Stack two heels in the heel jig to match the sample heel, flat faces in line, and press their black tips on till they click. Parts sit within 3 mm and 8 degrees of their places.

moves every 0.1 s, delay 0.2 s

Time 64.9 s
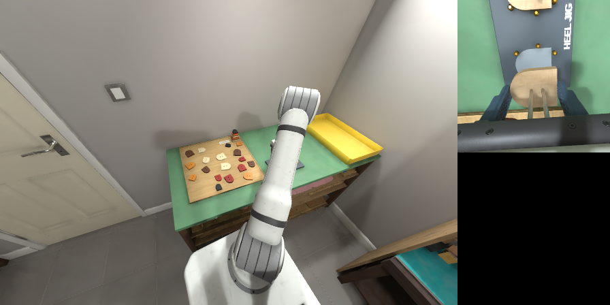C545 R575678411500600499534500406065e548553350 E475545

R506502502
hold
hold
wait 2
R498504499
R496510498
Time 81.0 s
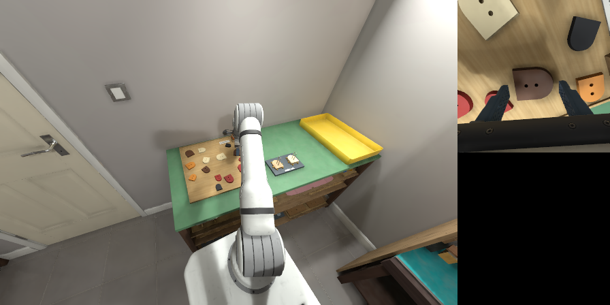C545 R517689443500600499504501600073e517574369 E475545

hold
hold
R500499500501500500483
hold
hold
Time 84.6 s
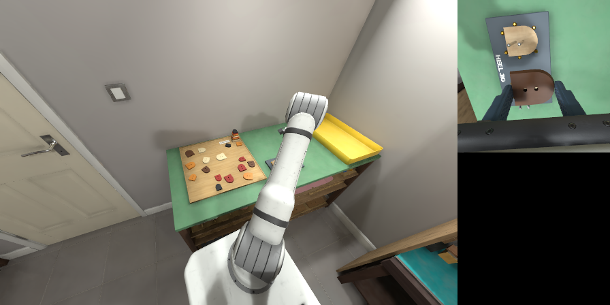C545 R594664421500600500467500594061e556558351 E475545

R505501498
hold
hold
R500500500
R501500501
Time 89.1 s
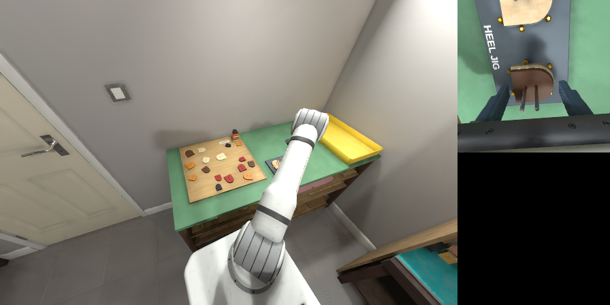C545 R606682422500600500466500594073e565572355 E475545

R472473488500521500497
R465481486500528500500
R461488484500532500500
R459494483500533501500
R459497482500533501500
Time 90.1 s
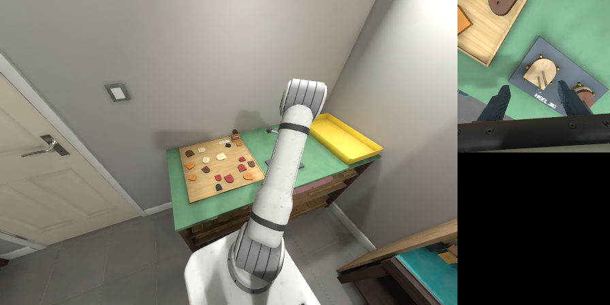C545 R572666408500600500555500583070e546545344 E475545

R461513483500534501500
R462516484500534501500
R463520485500533500500
R464522485500531500500
R465521485500527501500
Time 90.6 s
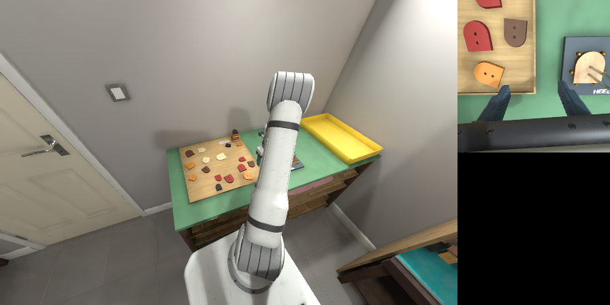C545 R551672399500600500594500535070e536541343 E475545

R469518487500518501500
R475515490500509501500
R482510493
R488506494500501500500
hold
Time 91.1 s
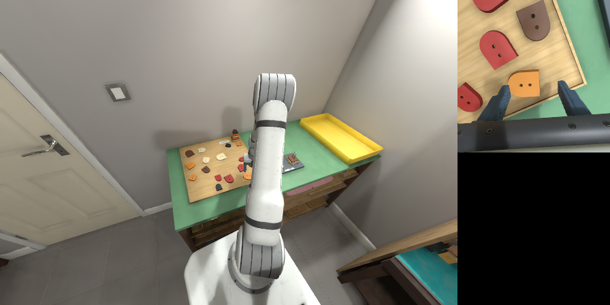C545 R534683393500600500600500495070e527543347 E475545

hold
R500500500
R500500500
R500501500
R500506499
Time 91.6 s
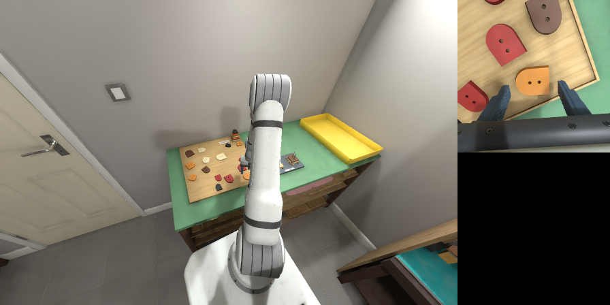C545 R530684391500600500600500494070e525544347 E475545

R499512498
R498515498
R499514499
R500510499
R500506499
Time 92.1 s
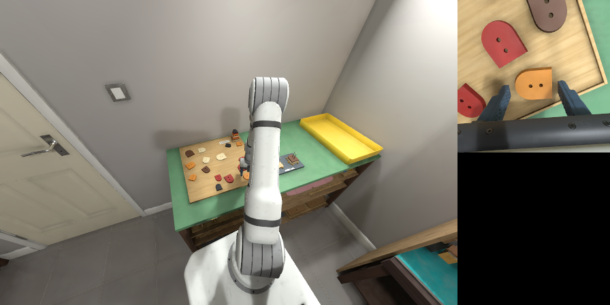C545 R530689390500600500600500494070e526546350 E475545

hold
hold
R500499500500501500483
hold
hold
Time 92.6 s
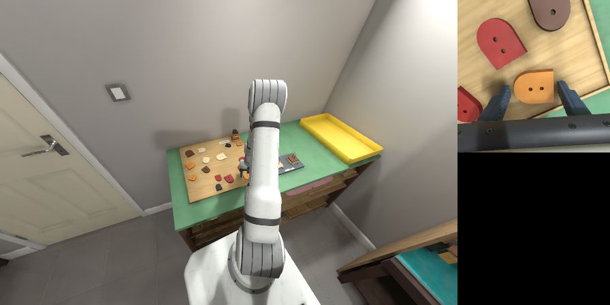C545 R530692390500600500600500494070e526548352 E475545

hold
hold
R500500500
R500500500500500500492
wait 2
R500493500
R502486501
R508479503
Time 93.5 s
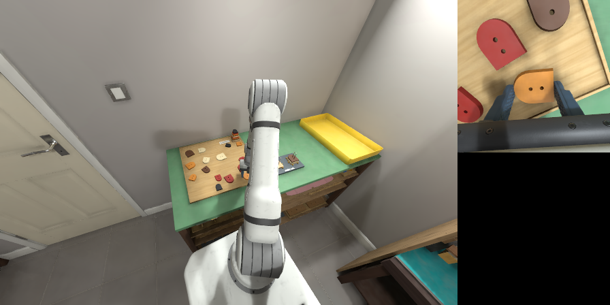C545 R530692390500600500600500493058e526548352 E475545

R516474507500502500500
R528472512499507500500
R538471516500514500500
R543471518500519500500
R544471519500522500500
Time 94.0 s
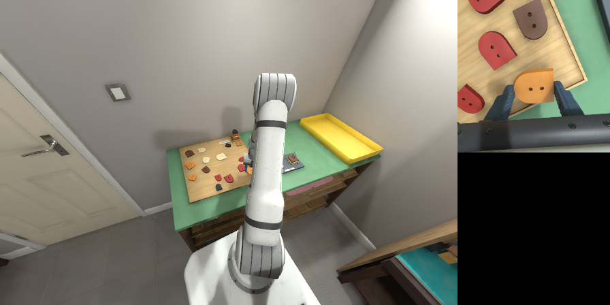C545 R537680393500600500599500489058e529542346 E475545

R545475519500523500500
R547479520500524500500
R549483521500524500500
R550487522500524499500
R550492522500523499500
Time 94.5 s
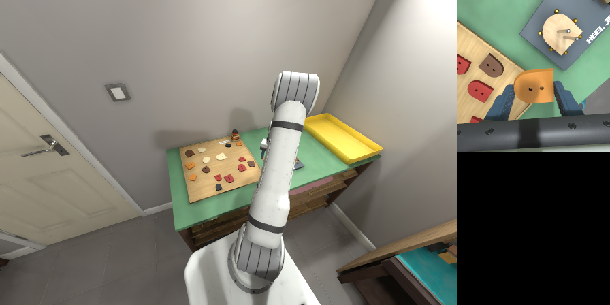C545 R561666403499600500587501450058e540541342 E475545

R551495521500523500500
R551498522500524500500
R551500522500523499500
R548502521500520499500
R545503519501517500500
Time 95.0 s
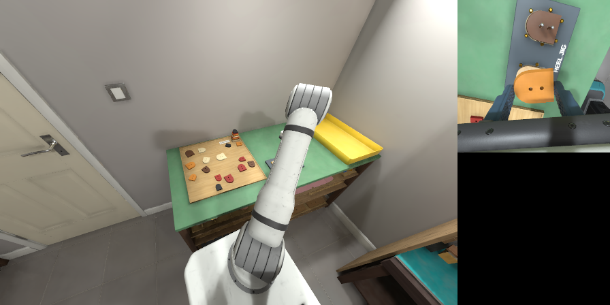C545 R588662415499600500557500418058e553551346 E475545

R538504516501511500500
R529505512501506499500
R520505508
R512504505
R506502503
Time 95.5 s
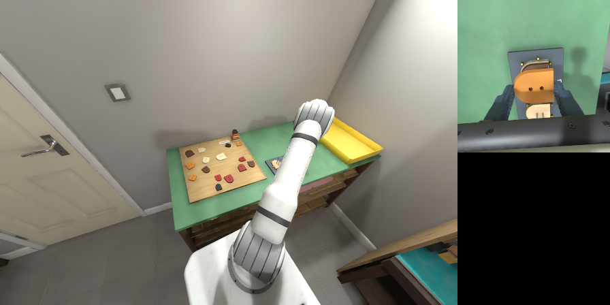C545 R610664424500600500533500406058e565567352 E475545

R502501501
hold
hold
R494500497
R488500495
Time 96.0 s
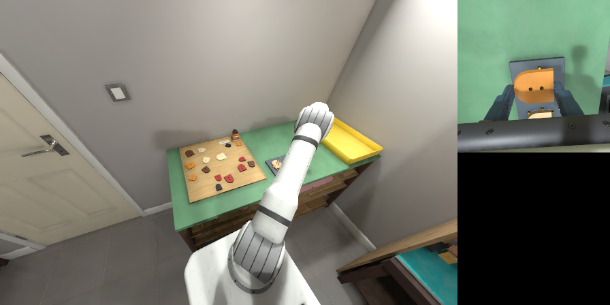C545 R614665425500600500533500406058e567570353 E475545

R485501493
R484503492
R487504494
R491505495
R496506498
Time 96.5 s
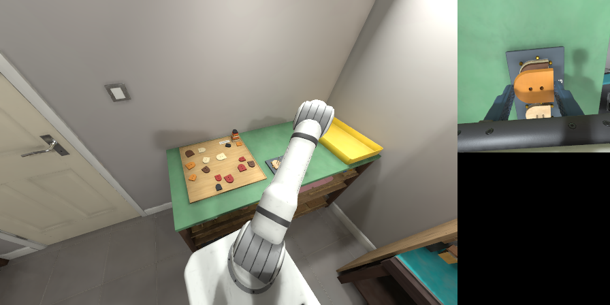C545 R607666422500600500533500406058e564565352 E475545

R499506499
R500506500
R500505500
R500505500
R500505500
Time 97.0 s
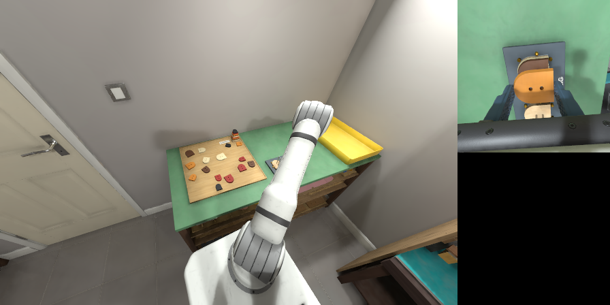C545 R605669421500600500533500406058e563565352 E475545

hold
hold
hold
R500507499
R500514500
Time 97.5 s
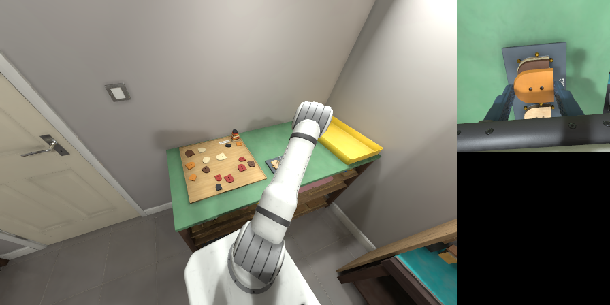C545 R605671421500600500533500406058e563566352 E475545

R500518500
R500517500
R500516500
R500516500
R500511500
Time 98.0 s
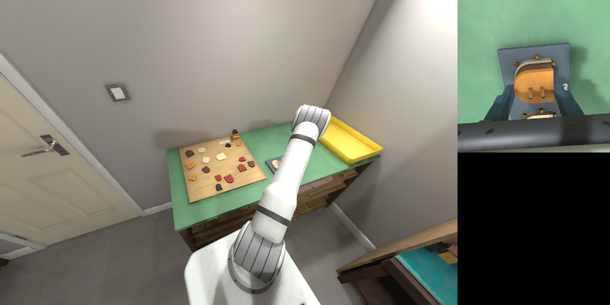C545 R605678421500600500533500406058e564569354 E475545

R500506499
hold
R500500500
hold
hold
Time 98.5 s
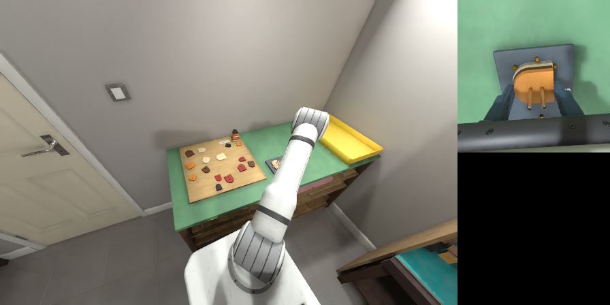C545 R605683421500600500533500406058e565572355 E475545

R500500500500500500512
hold
hold
hold
R500499500
R500493500
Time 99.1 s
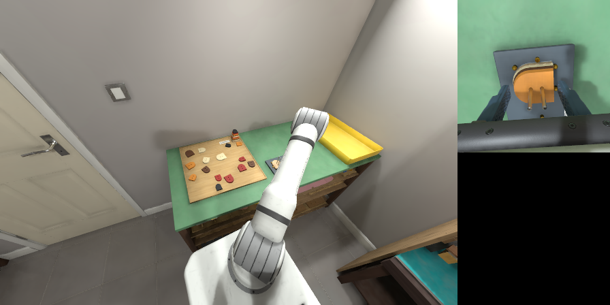C545 R605683421500600500533500406070e565572355 E475545

R499485500
R494476499
R488470498
R477471496
R466476494500499500497
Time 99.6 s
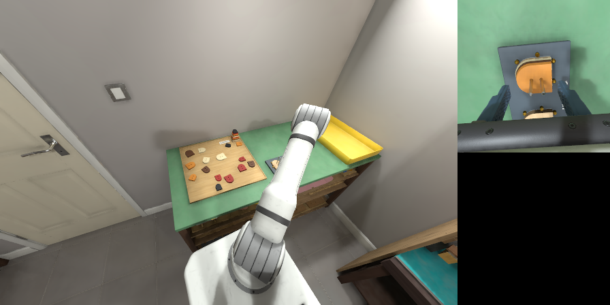C545 R604675421500600500533500406070e564568354 E475545

R455483493
R450490492499499501500
R447496491499499501500
R447500491
R446503490500499500500
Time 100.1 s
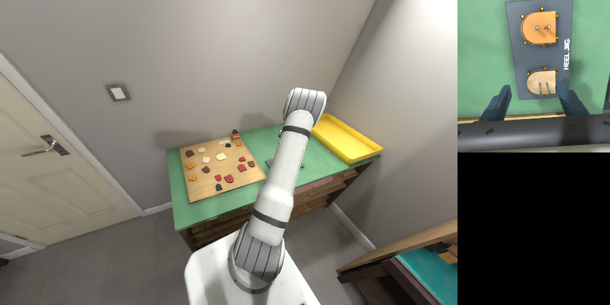C545 R583666418500600500534500406067e552554349 E475545

R447506491500498500500
R447509491
R448513491500499501500
R450518492500499501500
R452522492
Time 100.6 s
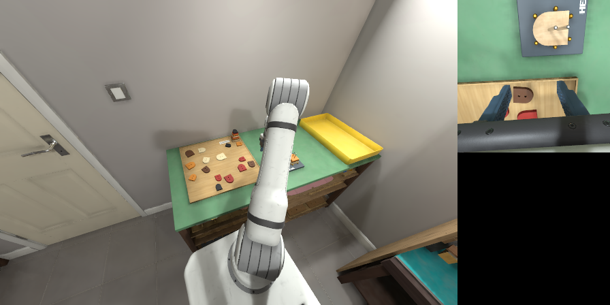C545 R554669413501600500536500407067e538546348 E475545

R455523492500499500500
R460522493500498500500
R467519494500499501500
R473515495
R481509497
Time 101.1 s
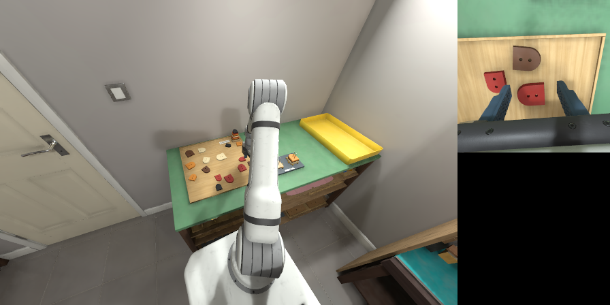C545 R530680410501600500539500408067e525548352 E475545

R488505498
R494503499
hold
hold
hold
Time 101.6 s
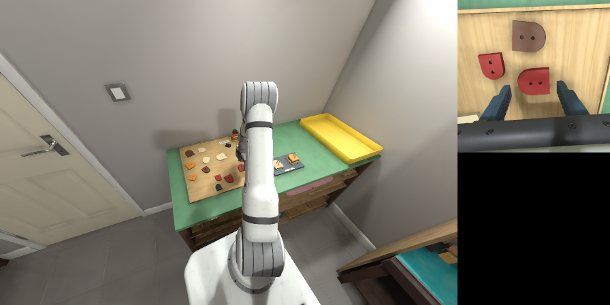C545 R522684408500600500538500408067e520550354 E475545

R499506499
R497513499
R496516499
R498514500
R499510499
R500505500
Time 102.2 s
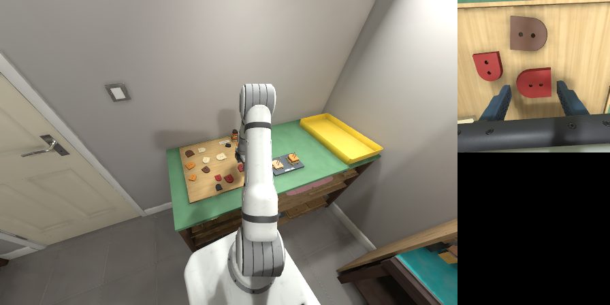C545 R521689408500600500538500408067e520553356 E475545

R500502500
hold
R500500500500500500483
hold
hold
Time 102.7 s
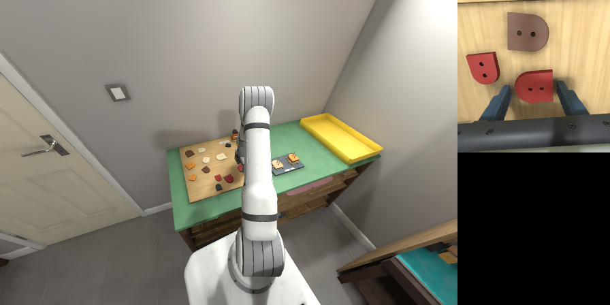C545 R521692408500600500538500408067e520555358 E475545

hold
hold
hold
R500500499500500500492
hold
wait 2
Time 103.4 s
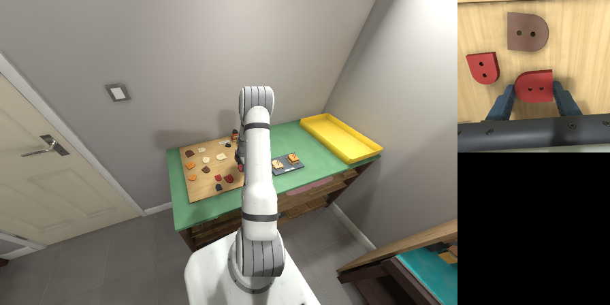C545 R521692408500600500538500408055e520555358 E475545

R500493500
R502485501
R509478502
R518474503
R531472505
R541471507500501500500
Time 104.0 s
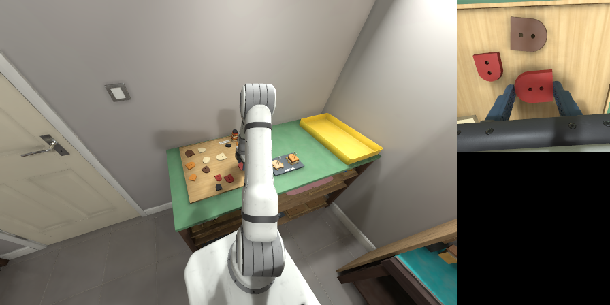C545 R522686408500600500538500408055e521552355 E475545

R547471509
R548472509499501499500
R550475509499501499500
R551479509500501500500
R553483509500501500500
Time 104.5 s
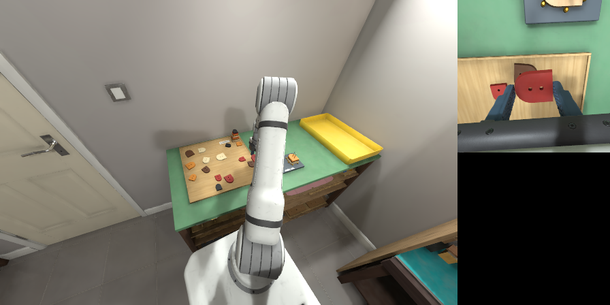C545 R543671412500600500537500407055e532546348 E475545

R554487510500501499500
R554492510500501499500
R555495510
R555498510500501500500
R555499510501502500500
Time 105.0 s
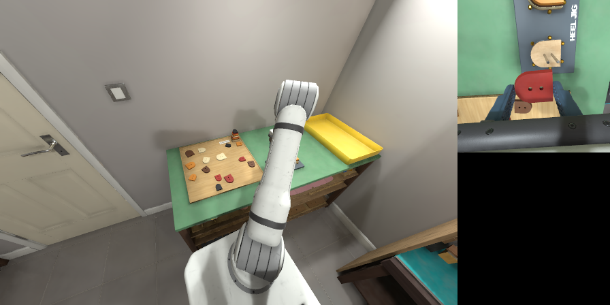C545 R572663417500600500536500407055e545548347 E475545

R553502510
R549503509500501499500
R541505507
R532505506
R521505504
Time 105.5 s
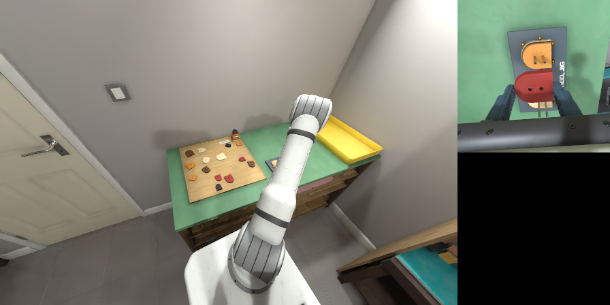C545 R600663422499600500534500406055e560560351 E475545

R513504502
R506502501
hold
hold
R500500500
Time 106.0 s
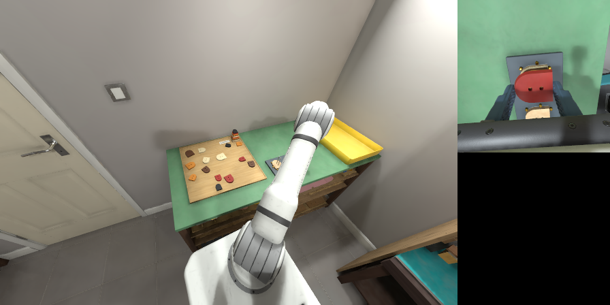C545 R611665423500600500533500406055e566568352 E475545

R499500500
R496500498
R492500497
R489501496
R488503496
R490505496
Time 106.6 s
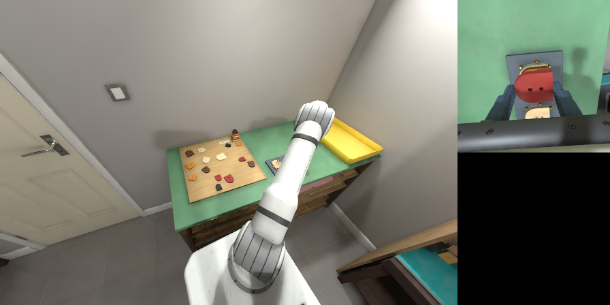C545 R610665423500600500533500406055e565566352 E475545

R494505497
R497506498
R499506499
R500506500
R500505500
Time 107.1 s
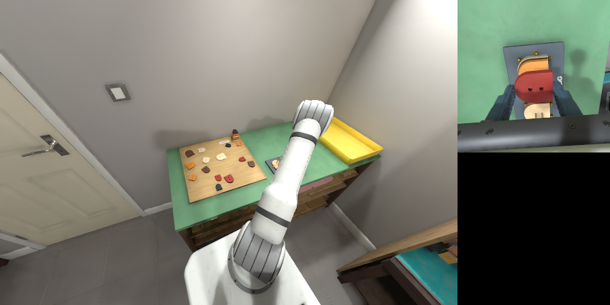C545 R605668421500600500533500406055e563564352 E475545

R500505500
R500504500
R500503500
hold
hold
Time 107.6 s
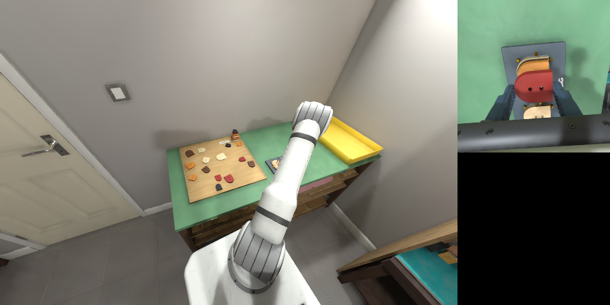C545 R605671421500600500533500406055e563566352 E475545

hold
R500508500
R500517500
R500522500
R500520500
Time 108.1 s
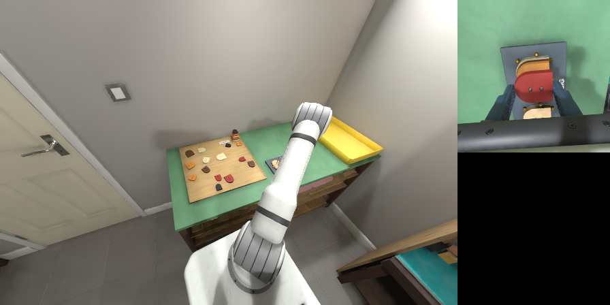C545 R605673421500600500533500406055e564567353 E475545

R500513500
R500506500
hold
hold
hold
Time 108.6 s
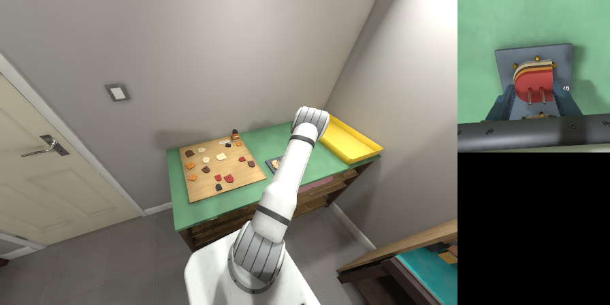C545 R605681421500600500533500406055e565571355 E475545

R501500500500500500512
hold
hold
hold
R499496500
R499489500
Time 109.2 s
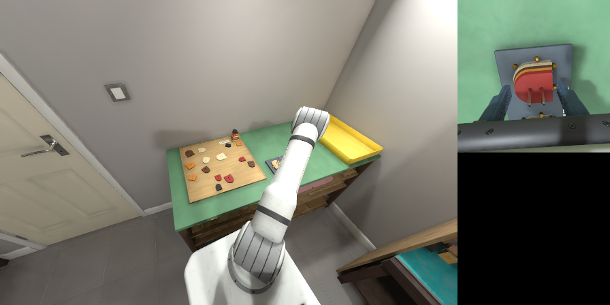C545 R606681421500600500533500406067e565571355 E475545

R496482500
R491477501
R481477503500498500500
R468481506500496500500
R457487507500493500497
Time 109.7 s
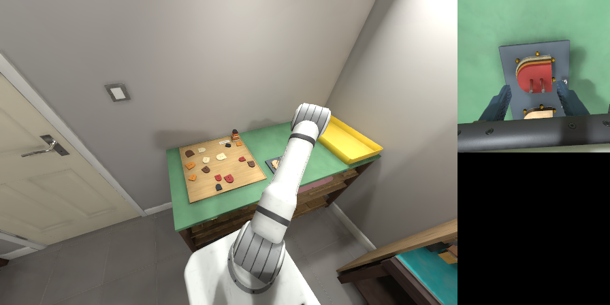C545 R604674421500600500533500406067e563567354 E475545

R451493508500489500500
R448498508500485500500
R447503509500483501500
R448504509500482501500
R448505508500482500500
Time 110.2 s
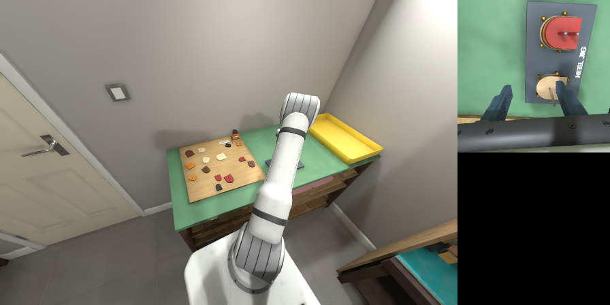C545 R581668425501600500549500413064e550559354 E475545

R448505508500482500500
R448505508500482500500
R448506509500482501500
R448506509500482501500
R448505509500482500500
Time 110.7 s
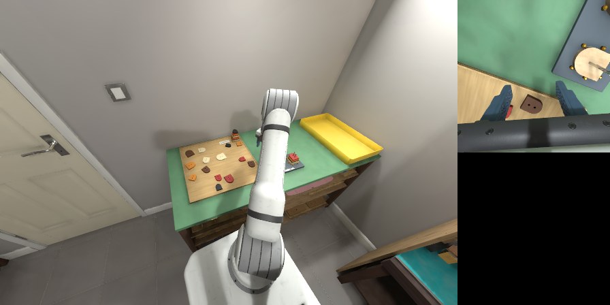C545 R553671430501600500575500434064e536557357 E475545

R448505508500482500500
R448505508500482500500
R448506508500482500500
R448505509500482501500
R448506508500482501500
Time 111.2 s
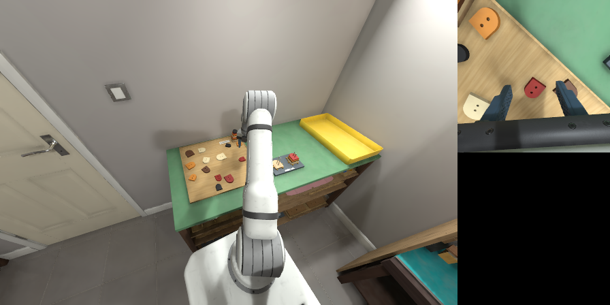C545 R525674435500600500593499462064e522560361 E475545

R448505508500482500500
R448505508500482500500
R448505509500482501500
R449506509500482501500
R448506509501483500500
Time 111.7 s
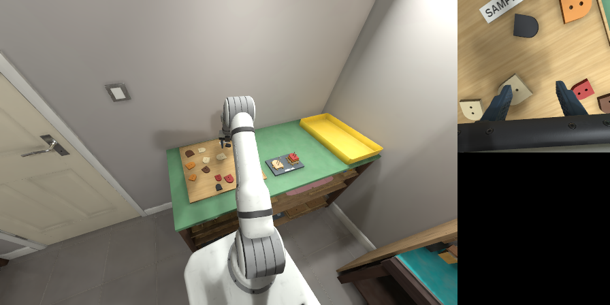C545 R497677440501600500600499495064e507566364 E475545

R448506508500484500500
R449506508500486500500
R453507508500489501500
R459507506501493501500
R467507505
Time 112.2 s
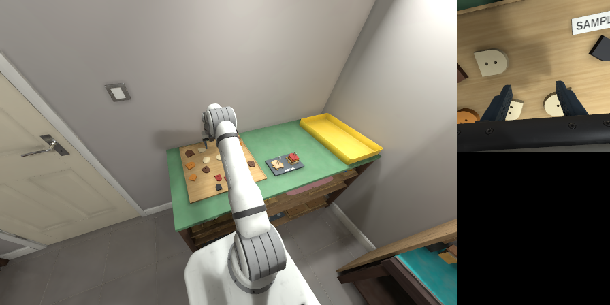C545 R469680445501600499597500526064e492578367 E475545

R476506503500499500500
R485505503
R491503502
hold
hold
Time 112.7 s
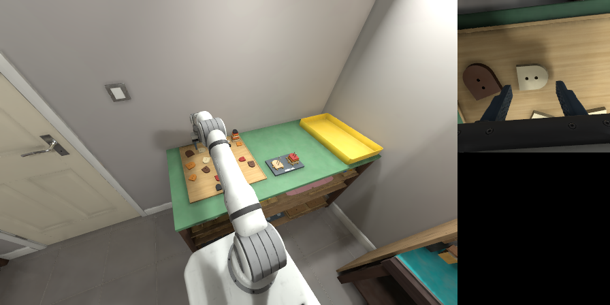C545 R453684448500600500595500532064e484589368 E475545

hold
hold
R502506501
R503513501
R503516501500501500500
R502514501
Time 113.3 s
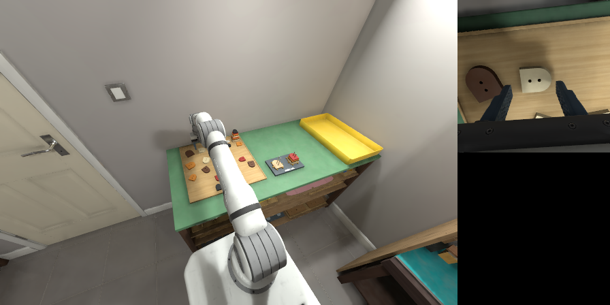C545 R453685448500600500595500532064e483591368 E475545

R501510500
R501505500
R500502500
hold
R500500499
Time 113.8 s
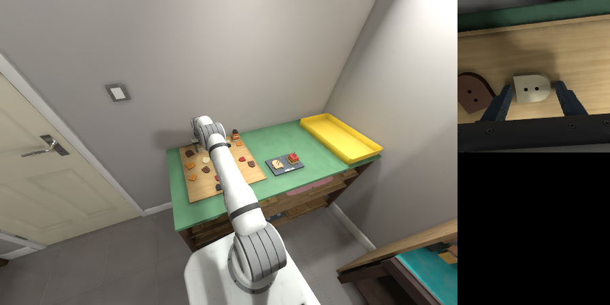C545 R454691449500600500595500532064e483595369 E475545

R500500499500500500483
hold
hold
hold
hold
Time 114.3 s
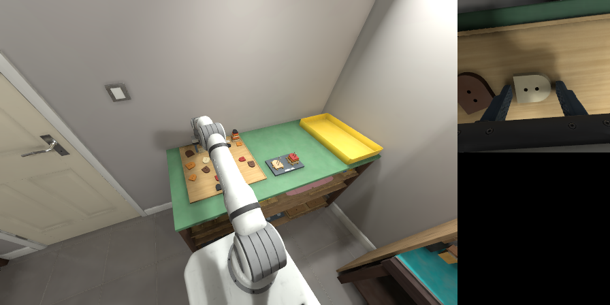C545 R453692449500600500595500531064e483595369 E475545

hold
R500499500500500500492
R500499500500500500492
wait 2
R501494500
R502487500
R507483498
R515483497
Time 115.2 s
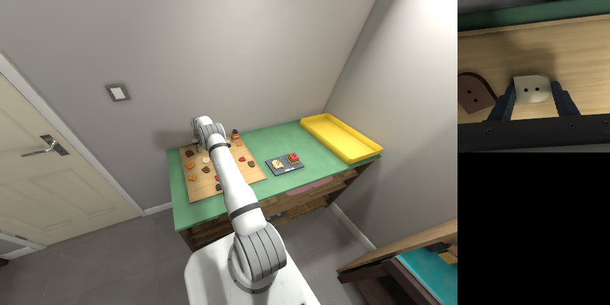C545 R454691449500600500595500532052e483595369 E475545

R528486495500498500500
R540488493500495500500
R548490491500490500500
R550491490500486500500
R550491490500484500500
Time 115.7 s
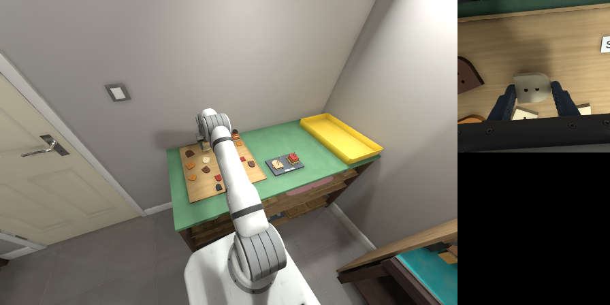C545 R465683447500600500594500535052e490582368 E475545

R550491490500483499500
R549492490499482499500
R548492491499482499500
R549492491500482500500
R549491491500482500500
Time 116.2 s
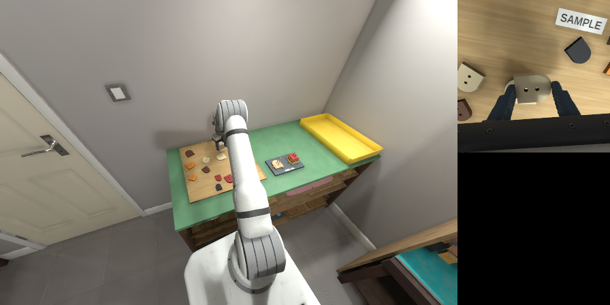C545 R492679441500600500579500561052e504568365 E475545

R549492491500482500500
R549492491500482499500
R549492491500482499500
R549491491500482500500
R548492491500482500500
